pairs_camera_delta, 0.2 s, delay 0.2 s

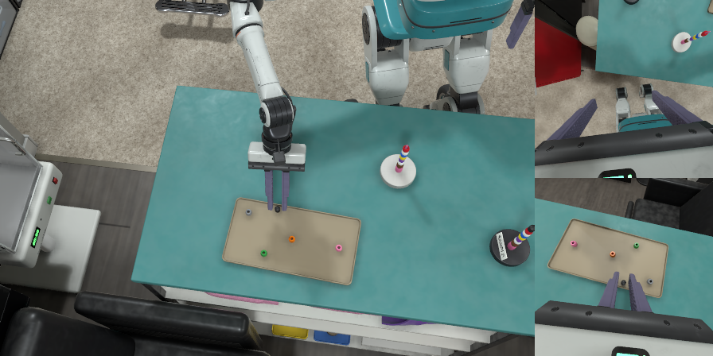R 25 63 1422, 2 80 60, -99 -5 9, 23. L 597 -307 1264, 6 38 92, -99 15 1, 128. Base. Camera 2194, -6 -38 -92

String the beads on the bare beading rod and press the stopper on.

R: position x=-2 y=+2 z=+4 rotation rx=+0.0 ry=-0.1 rz=+0.2 | L: position x=+0 y=+0 z=+0
